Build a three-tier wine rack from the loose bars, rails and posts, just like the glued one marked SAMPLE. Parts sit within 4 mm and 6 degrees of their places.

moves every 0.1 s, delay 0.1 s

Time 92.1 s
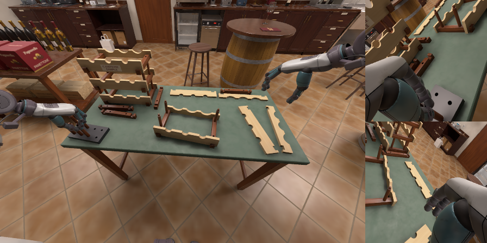C550 R601578353500600500444500583085t521505653i530610655m506610654e667535232 L372619341500600499433499426001t522455652i530439653m506429655e340595217 E505550

L501484500t500490497
L505481500500501500500
L517478500500503500500
L530477500500504499500
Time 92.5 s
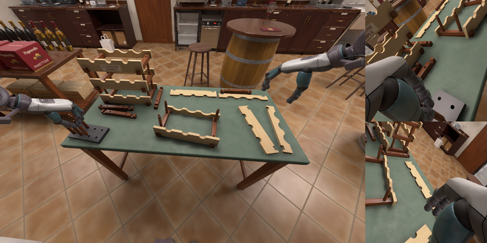C550 R601578353500600500444500583085t521505653i530610655m506610654e667535232 L377610341500600500431500428001t523455652i530439653m506429655e338592220 E505550

L543479500500505499500
L550482500500506500500
L554485499500507500500
L555487499501507499500
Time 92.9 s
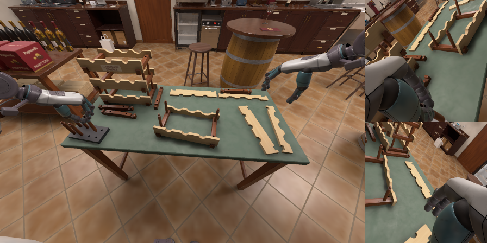C550 R601578353500600500444500583085t521505653i530610655m506610654e667535232 L395604340499600499425499433001t523455652i530439653m506429655e335586227 E505550

L555489500501507499500e497488525
L555491500500507499500e499490528
L553492500501506498500e499486528
L549493500501506498500e504496528
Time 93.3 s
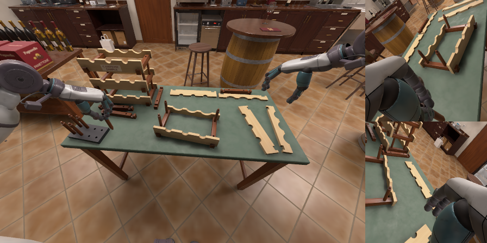C550 R601578353500600500444500583085t521505653i530610655m506610654e667535232 L418600339499600500419499441001t523455652i530439653m506429655e334579239 E505550

L549494499501506498500e514517532
L551494500501506498500t499489497i499503499m501509496e522527538
L554495500500507499500e526527543
L555495500500507499500e529525545
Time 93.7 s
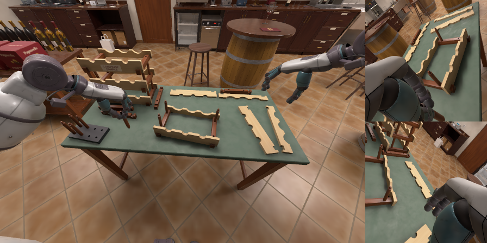C550 R601578353500600500444500583085t521505653i530610655m506610654e667535232 L443597339500600501413500450001t522455653i529439653m506429655e342587255 E505550

L556495500500507499500e533524545
L556495499501507499500e536523545
L556495499501507499500t499492497i500502500e538520544
L556497499500507499500t499494498i500501500m500508496e541518542
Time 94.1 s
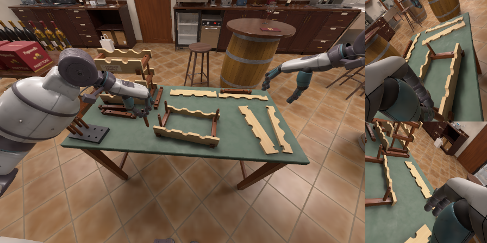C550 R601578352500600500444500583085t521505653i530610655m506610654e667535232 L463595338501600501409501458001t522455653i529439653m506429655e357596275 E505550

L556496499501506499500
L556498499501506500500
L556500499500507500500t499491497
L556500499500507499500t499490497i500502499m501508496
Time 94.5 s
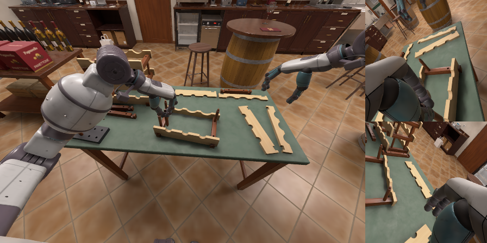C550 R601579353500600500444500583085t521505653i530610655m506610654e667535232 L490594338500600501405501468001t522455653i530439653m505429654e376602292 E505550

L556501499501507499500t499489496i500503499m501509496
L556503499501507499500
L556506499501507499500
L555508499501507499500
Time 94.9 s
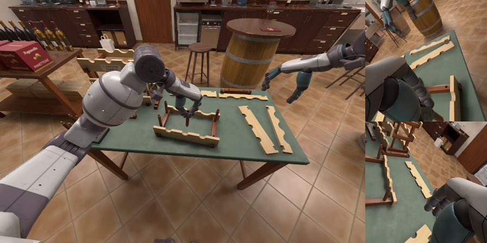C550 R601578353500600500444500583085t521505653i530610655m506610654e667535232 L511596337501600502403501477000t522455652i530439653m505429654e397605304 E505550

L554512499501506499500
L553516499501506499500
L547522499500506499500
L539527500501505499500
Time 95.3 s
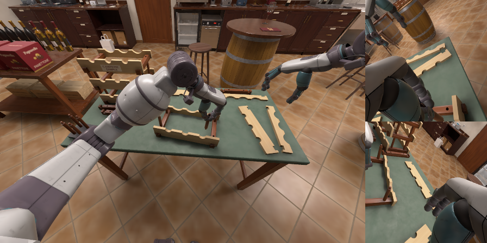C550 R601579353500600500444500583085t521505653i530610655m506610654e667535232 L534602337501600502401501486000t522455652i530439653m505429654e415608309 E505550

L526529500501503499500
L513526500
L503518500
L500509500
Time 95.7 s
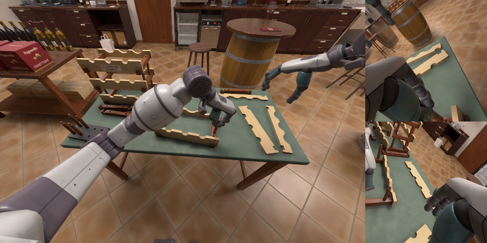C550 R601578353500600500444500583085t521505653i530610655m506610654e667535232 L541613337502600503401502489000t522455652i530439653m505429654e419612307 E505550

hold
Lt498489497m502510496
hold
L499501500
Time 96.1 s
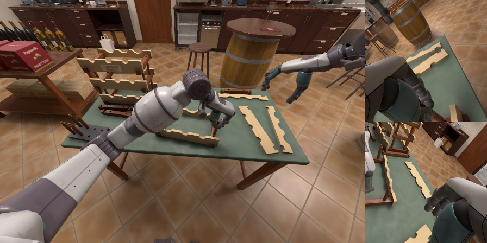C550 R601579353500600500444500583085t521505653i530610655m506610654e667535232 L541613337502600503401502489001t522455653i530439653m506429655e419613307 E505550

L500504499
L500506498
L500508498
L500509500
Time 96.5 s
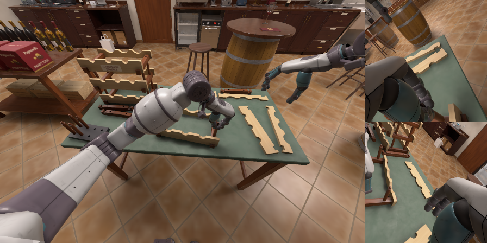C550 R601579353500600500444500583085t521505653i530610655m506610654e667535232 L541616336502600503401503489001t522455653i530439653m506429655e418614306 E505550

L500511500
L500512500
Li500505498
hold
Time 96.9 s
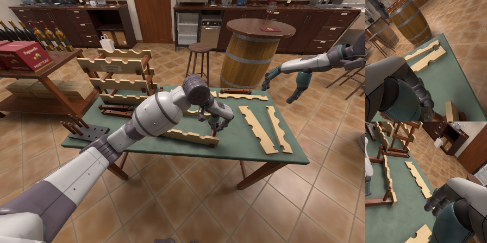C550 R601579353500600500444500583085t521505653i530610655m506610654e667535232 L542619336502600503401503489000t522455653i530440653m506429655e418615304 E505550

hold
R501506507500501500500t500503500i500499500m500498500 Lt498492498i499503499m500507497
R503512516500503500500t500507500i500496500m500495500 L500501500t499497499i500501500m500502499
R505519526499505500500t500510500i500492500m500492500 L500501501t500500499i500499500m500499500
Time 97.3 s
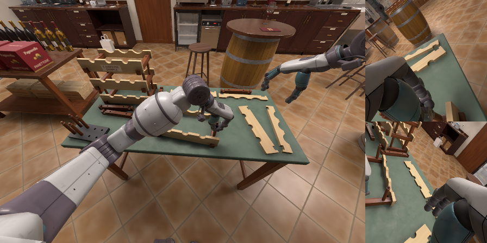C550 R602582357500600500446500584077t521510653i530608655m506607654e667535235 L542618336502600503401503489002t522456653i530440653m506429655e418615305 E505550

R507523534500507500500t500511500i500490500m500490500 Lt500501500
R507526541500509500500t500511500i500489500m500489500 Li500498500m500499500
R508525545501510499500t500510500i500489500m500489500e490503531 L500499500t500501500
R509523547501510499500t500509500i500489500m500489500e488502534 L500491500t500503500i500497500m500497500
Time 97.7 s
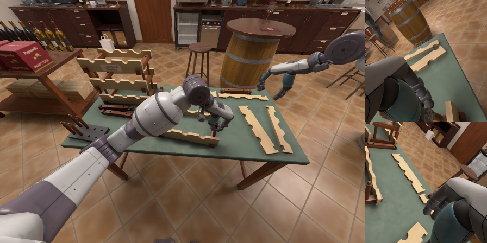C550 R605592375500600499458501591051t521523653i530594655m506593654e663537247 L541618336502600503401502489005t522458653i530438653m506427655e418615304 E505550

R509521548501511499500t500509500i500489500m500489500e486504535 L498482500t500506500i500490501m500494500
R509522548501511499500t500509500i500494500m500495500e484507536 L492474502500499500500t500509501i500482502m500491500
R509521549502511500500t500502500i500495500m500495500e483506535 L483470505500497500500t500510500i500483501m500491499
R509522548501511499500t500503500 L468476508499495500500t500506500i500488500
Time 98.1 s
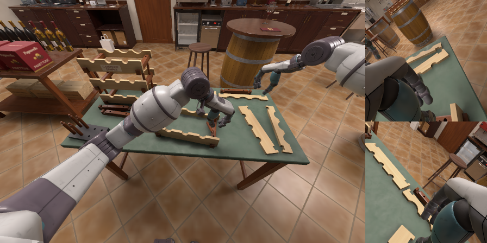C550 R609602395499600499473501596034t521530653i530585655m506585654e656539263 L536607337502600503401503486028t522468653i530421654m506418654e417611307 E505550

R509520549501511499500i500497500m500499500 L456483512499493500500t500502500i500494500
R508520549502511499500t501509498i499493498m500498499 L449490513499493500500
R509522548502511499500t500501500i500499500m500499500e474508537 L448496513499493500500
R510523548501510499500e471507538 L449496513499492501500e462496483
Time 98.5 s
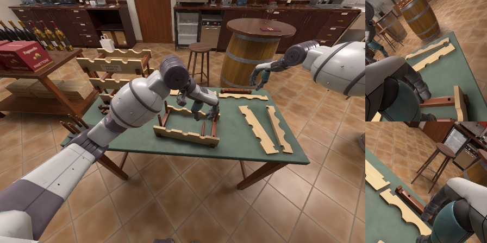C550 R613610413499600499486501599025t522536652i530580654m506583654e646543279 L518603342502600502403503477032t522468653i530417655m506416654e401608303 E505550

R510523548501510499500i500503501m500501501 L450494513499492501500
R509528546501510499500 L450493513499492501500
R508529544502510498500 L450490513500492500500
R507530537502509498500 L449490513500492500500
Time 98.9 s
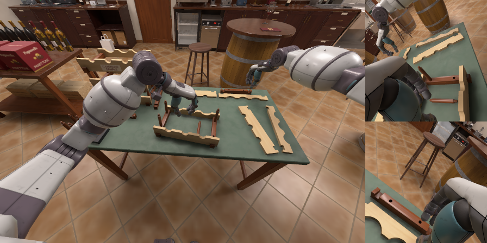C550 R617621432499600499500501600030t521532653i530583655m506584655e630549295 L496600348502600502406502465032t522468653i530417655m506416654e385605296 E505550

R505530529501507499500 L449489513499493501500
R504526518501504499500e474512518 L450488513499493501500
R502521509 L451487513499492501500
R502511503 L451486512499492501500
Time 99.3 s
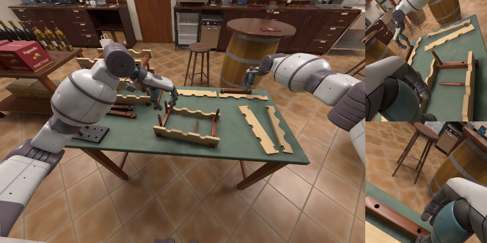C550 R619633441500600499507501600030t521532653i530583655m506584655e619555304 L472594355501600501411501454032t522468653i530417655m506416654e371599289 E505550

L451486512500492501500
L451486512500493500500
R500500500 L450486513499493500500
L450486513499492501500
